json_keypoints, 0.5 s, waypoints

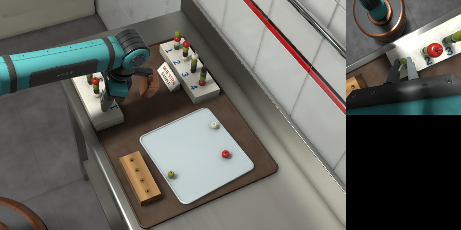R 576 -83 75, -32 18 -93, 50 87 0, 18. Camera 109 -810 1132, 44 42 -79, 74 -67 5
{"arm": {"points": [614.2, -104.1, 186.4, 566.9, -99.0, 74.6, 585.8, -66.2, 74.6]}}

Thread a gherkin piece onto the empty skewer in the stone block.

{"arm": {"points": [614.1, -103.9, 168.5, 564.5, -103.4, 56.6, 588.2, -61.8, 56.6]}}
